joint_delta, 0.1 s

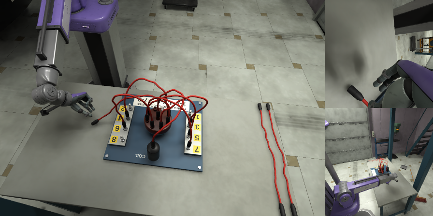R joints -14 78 155 -153 99 -18, 584 239 65, 13 62 -77, -91 -23 -34, 27, tips 15 26 122, 24 68 123, 6 68 123, -9 32 79, -18 32 70. Torso joints 715. Base. Camera 1041 622 823, -57 -5 -82, -12 99 2

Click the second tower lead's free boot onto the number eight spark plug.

R508493516519525499501t500500500i500500500r500499499l500500501 B500500500
